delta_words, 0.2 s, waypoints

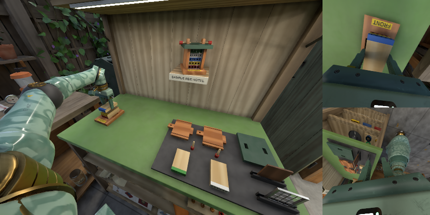R 560 300 -13, -38 88 27, 6 31 -95, 31. L -350 391 590, 0 100 0, -91 0 41, 59. Base. Head 34 34. Camera 1338, 0 57 82, 100 0 0

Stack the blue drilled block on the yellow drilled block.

R right 0 L right 1 down 6 tipaway 0 close 10 B500500500
